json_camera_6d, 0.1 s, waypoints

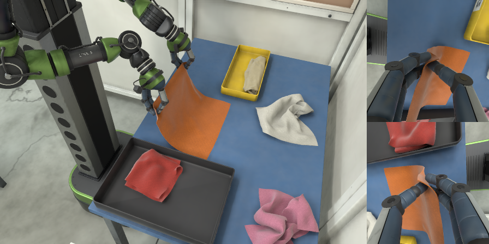R -94 -43 1018, 7 83 56, -89 -20 41, 0, tips 0 -7 145, 12 4 147, -12 2 147. L 5 -226 1177, 19 60 78, 96 6 -28, 0, tips 0 6 145, 12 -3 146, -12 -3 147. Base. Camera 892, 0 -66 -75
{"right": {"position": [-0.094, -0.043, 1.018], "rotation": [-0.453, 0.523, -0.722, -0.889, -0.201, 0.413], "gripper": 0.000, "thumb": [0.000, -0.007, 0.145], "index": [0.012, 0.004, 0.147], "middle": [-0.012, 0.002, 0.147]}, "left": {"position": [0.005, -0.226, 1.177], "rotation": [0.214, -0.800, 0.561, 0.958, 0.059, -0.281], "gripper": 0.000, "thumb": [0.000, 0.006, 0.145], "index": [0.012, -0.003, 0.146], "middle": [-0.012, -0.003, 0.147]}, "base": [0.000, 0.000, 0.000]}

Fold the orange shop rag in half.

{"right": {"position": [-0.073, -0.032, 1.015], "rotation": [-0.437, 0.525, -0.731, -0.899, -0.261, 0.350], "gripper": 0.000, "thumb": [0.000, 0.016, 0.132], "index": [0.012, -0.015, 0.137], "middle": [-0.012, -0.016, 0.137]}, "left": {"position": [0.026, -0.214, 1.173], "rotation": [0.214, -0.800, 0.561, 0.958, 0.058, -0.282], "gripper": 0.000, "thumb": [0.000, -0.017, 0.133], "index": [0.012, 0.012, 0.138], "middle": [-0.012, 0.016, 0.137]}, "base": [0.000, 0.000, 0.000]}
